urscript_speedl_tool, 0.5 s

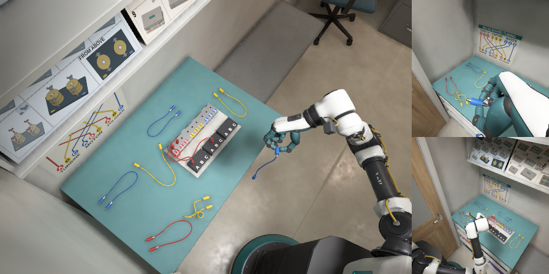R 262 852 339, -17 85 -50, -95 0 31, 2, tips 17 34 107, 18 57 108, 7 45 66, -10 42 59, -21 41 53. Base. Camera 1272, 5 91 41, 100 -5 0

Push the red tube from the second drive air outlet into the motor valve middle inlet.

speedl(in_tool([-0.213, 0.084, -0.110, -0.18, 0.00, 0.22]), a=5)
rq_move(255)
set_thumb([0.001, 0.003, -0.002])
set_index([0.000, 0.000, 0.000])
set_middle([0.000, 0.000, 0.000])
set_ring([0.000, 0.000, 0.000])
set_little([0.000, 0.000, 0.000])
set_base([0.000, 0.000, 0.000])
